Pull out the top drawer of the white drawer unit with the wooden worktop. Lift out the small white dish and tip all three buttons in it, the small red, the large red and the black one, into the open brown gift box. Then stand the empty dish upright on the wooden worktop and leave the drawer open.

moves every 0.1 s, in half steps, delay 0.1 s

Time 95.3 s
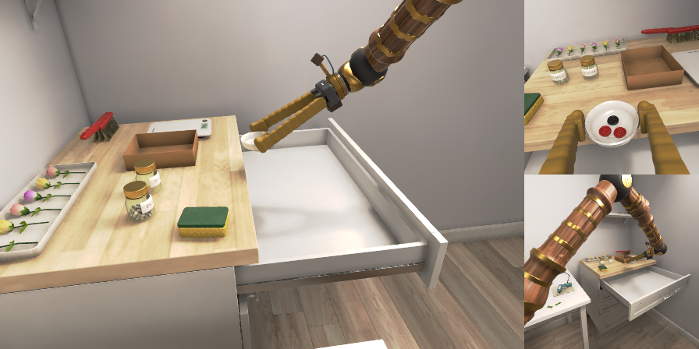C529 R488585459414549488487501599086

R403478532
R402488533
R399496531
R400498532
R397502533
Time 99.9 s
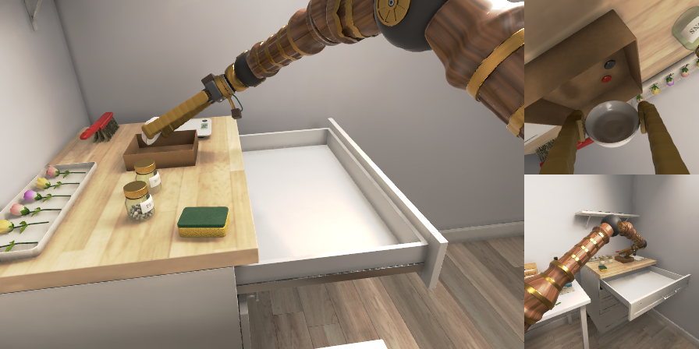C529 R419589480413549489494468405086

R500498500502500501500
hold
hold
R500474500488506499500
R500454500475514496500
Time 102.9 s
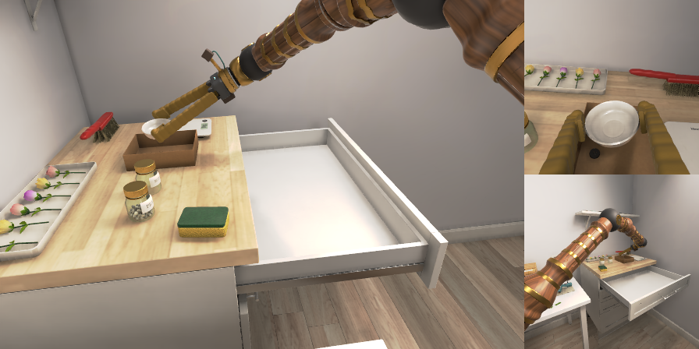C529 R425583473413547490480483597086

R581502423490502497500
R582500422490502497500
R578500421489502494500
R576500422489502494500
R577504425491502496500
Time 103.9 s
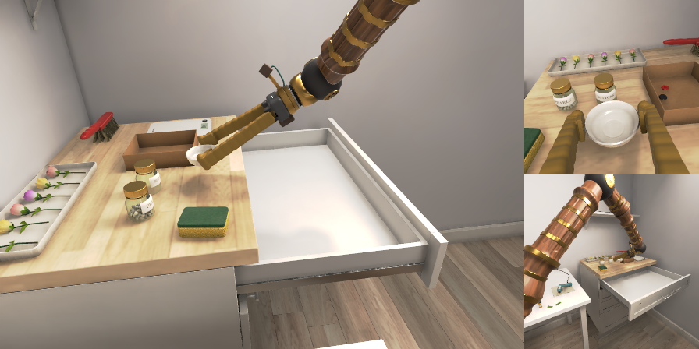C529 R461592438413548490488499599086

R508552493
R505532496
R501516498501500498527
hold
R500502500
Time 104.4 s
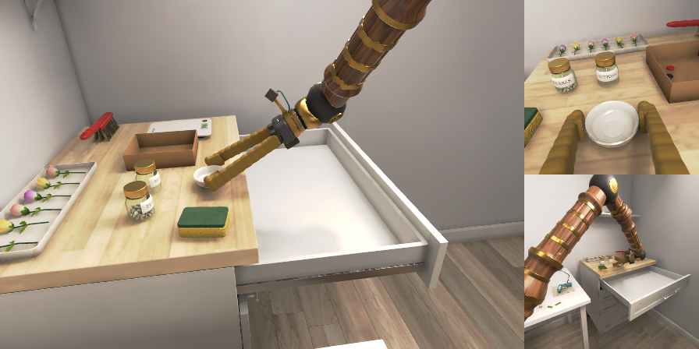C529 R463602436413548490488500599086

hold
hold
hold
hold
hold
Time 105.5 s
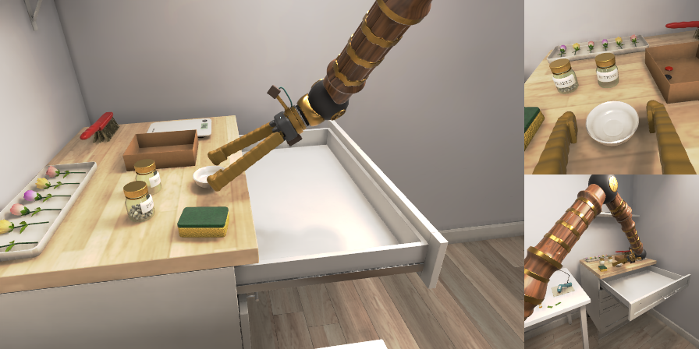C529 R466598437413549490488499599114

R558426506
R567418508
R561424509
R551436506
R535454504
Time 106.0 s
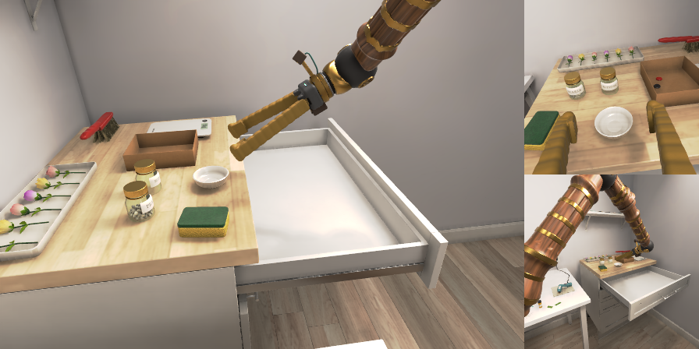C529 R481579439413549490488499599114

R520470503
R510486503
hold
hold
hold
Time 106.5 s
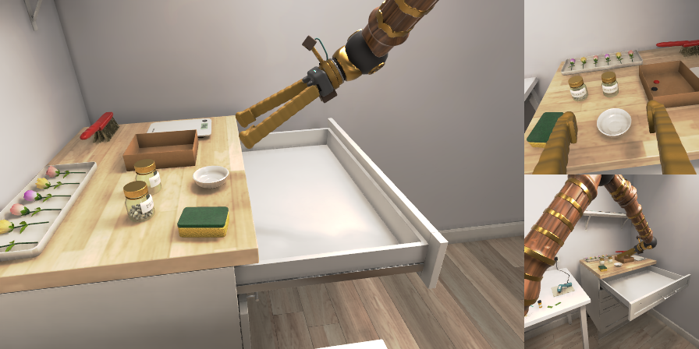C529 R484575439413549490488500599114

hold
hold
hold
hold
hold
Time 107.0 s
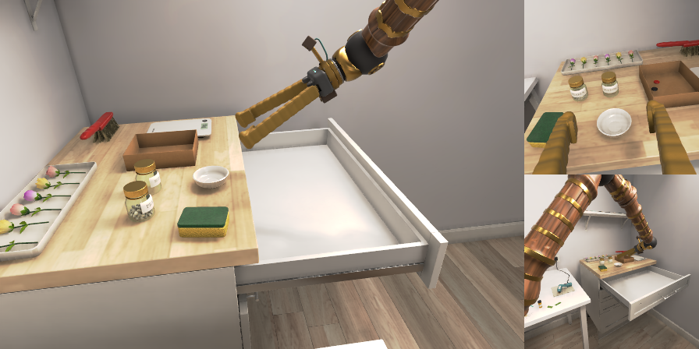C529 R484575439413549490488500599114

hold
hold
hold
hold
hold
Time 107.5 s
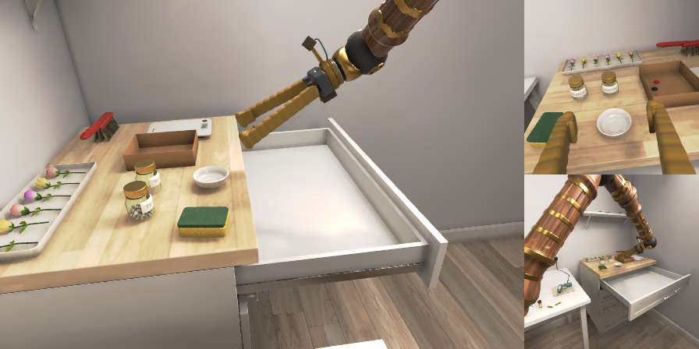C529 R484575439413549490488500599114

done
